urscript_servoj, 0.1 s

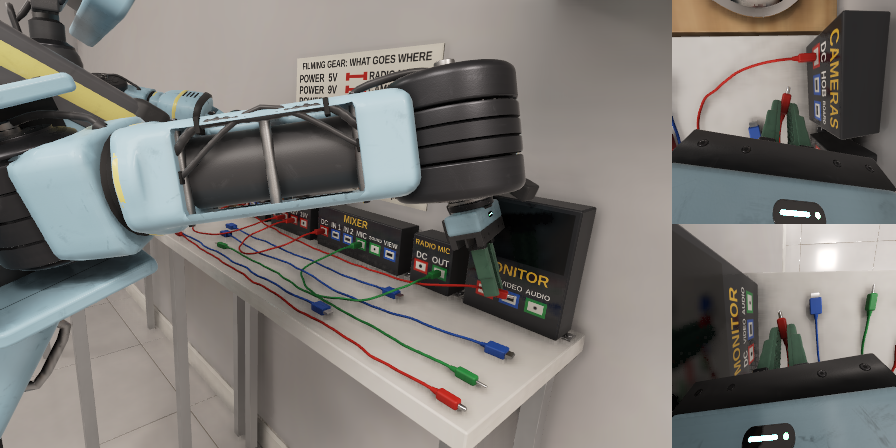R joints 137 49 -111 88 -98 90 -65, 587 -398 76, 12 -35 -93, -97 -22 -4, 11. L joints 144 46 -120 93 -96 82 -63, 592 369 76, 21 33 -92, 94 -31 10, 11. Torso joints 380. Base. Camera 18 -664 309, 66 71 -25, 74 -67 5
servoj([2.3990, 0.8520, -1.9406, 1.5414, -1.7139, 1.5790, -1.1331]) # right
rq_move(230) # right
servoj([2.5118, 0.8089, -2.0974, 1.6220, -1.6763, 1.4319, -1.0971]) # left
rq_move(230) # left
set_torso([0.380])
set_base([0.000, 0.000, 0.0000])

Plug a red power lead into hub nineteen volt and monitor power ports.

servoj([2.4353, 0.8917, -1.9247, 1.6110, -1.7333, 1.5680, -1.2797]) # right
rq_move(255) # right
servoj([2.5419, 0.8176, -2.0747, 1.6747, -1.6743, 1.4349, -1.2172]) # left
rq_move(255) # left
set_base([0.000, 0.000, -0.0002])
